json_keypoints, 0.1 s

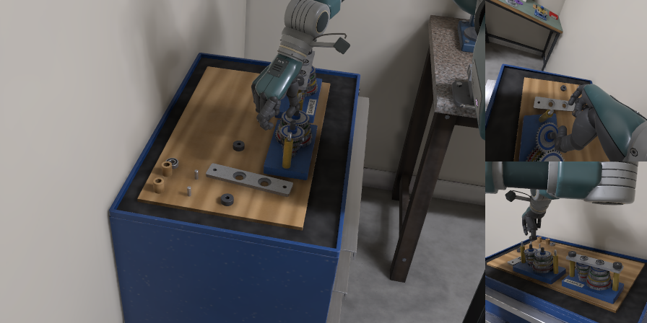R 446 -59 126, -9 3 -100, 52 85 -2, 29, tips 16 16 107, 16 77 108, 6 43 74, -10 41 64, -21 39 58. Base. Camera 334 950 831, 14 -77 -62, -98 -21 3
{"arm": {"points": [456.5, -62.7, 245.8, 433.1, -79.5, 126.7, 458.8, -37.6, 125.9], "thumb": [15.7, 16.0, 107.4], "index": [16.1, 77.2, 108.0], "middle": [5.9, 43.2, 73.8], "ring": [-9.8, 40.9, 64.0], "little": [-21.0, 38.7, 58.4]}, "base": [0.0, 0.0, 0.000]}

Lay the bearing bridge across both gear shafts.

{"arm": {"points": [479.8, -25.4, 214.2, 467.5, -48.8, 94.5, 482.4, -1.4, 94.0], "thumb": [15.6, 15.4, 107.4], "index": [16.2, 76.9, 108.0], "middle": [6.0, 43.2, 74.2], "ring": [-9.8, 41.0, 64.9], "little": [-20.7, 38.8, 58.6]}, "base": [0.0, -0.1, 0.000]}
